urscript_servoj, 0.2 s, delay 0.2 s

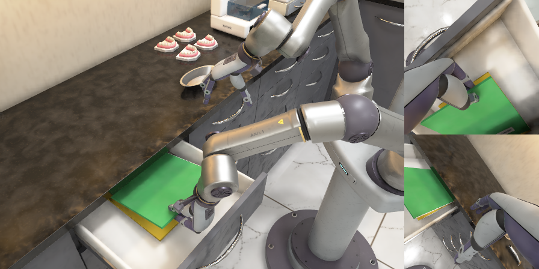R joints -42 38 88 -49 69 86, 524 -6 1027, -14 -4 -99, 89 -43 -11, 106, tips 16 -13 136, 28 115 137, 6 115 138, -18 116 134. L joints 0 51 66 -6 48 134, 699 235 849, 59 -61 -53, 36 -38 85, 4, tips 17 -38 137, 23 -58 139, 6 -58 138, -12 -59 134. Camera 699 764 1592, -10 -74 -66, -99 13 0
servoj([-0.7407, 0.6631, 1.5351, -0.8620, 1.2044, 1.5065]) # right
rq_move(0) # right
set_thumb([0.016, -0.013, 0.136]) # right
set_index([0.028, 0.115, 0.137]) # right
set_middle([0.006, 0.115, 0.138]) # right
set_ring([-0.018, 0.116, 0.134]) # right
servoj([0.0039, 0.8951, 1.1529, -0.1038, 0.8413, 2.3448]) # left
rq_move(246) # left
set_thumb([0.017, -0.038, 0.137]) # left
set_index([0.023, -0.058, 0.139]) # left
set_middle([0.006, -0.058, 0.138]) # left
set_ring([-0.012, -0.059, 0.134]) # left

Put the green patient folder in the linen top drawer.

servoj([-0.7401, 0.6633, 1.5343, -0.8613, 1.2042, 1.5055]) # right
set_thumb([0.016, -0.012, 0.136]) # right
set_index([0.028, 0.116, 0.137]) # right
set_middle([0.005, 0.115, 0.138]) # right
servoj([-0.0049, 0.9706, 1.1256, -0.2031, 0.8636, 2.4231]) # left
rq_move(255) # left
set_thumb([0.023, -0.080, 0.115]) # left
set_index([0.020, -0.029, 0.124]) # left
set_middle([0.005, -0.050, 0.134]) # left
set_ring([-0.011, -0.050, 0.131]) # left
